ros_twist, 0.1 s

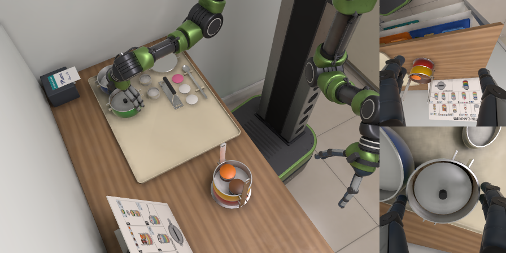R 609 -255 54, 0 0 -100, -34 94 0, 126, tips 0 -75 145, 12 74 147, -12 74 146. L 343 476 203, 38 -19 -91, 45 89 0, 126, tips 0 75 145, 12 -74 147, -12 -74 147. Base. Camera 879 571 1139, -30 -44 -85, -79 62 -4

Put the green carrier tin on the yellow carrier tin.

right_twist: {linear: {x: 0.000, y: 0.000, z: 0.000}, angular: {x: 0.00, y: 0.00, z: 0.00}}
right_gripper: {position: 0.122}
right_thumb: {thumb_x: 0.000, thumb_y: 0.015, thumb_z: 0.000}
right_index: {index_x: 0.000, index_y: -0.013, index_z: 0.001}
right_middle: {middle_x: 0.000, middle_y: -0.013, middle_z: 0.000}
left_twist: {linear: {x: 0.000, y: 0.000, z: 0.000}, angular: {x: 0.00, y: 0.00, z: 0.00}}
left_gripper: {position: 0.126}
left_thumb: {thumb_x: 0.000, thumb_y: 0.000, thumb_z: 0.000}
left_index: {index_x: 0.000, index_y: 0.000, index_z: 0.000}
left_middle: {middle_x: 0.000, middle_y: 0.000, middle_z: 0.000}
cmd_vel: {linear: {x: 0.000, y: 0.000}, angular: {z: 0.00}}
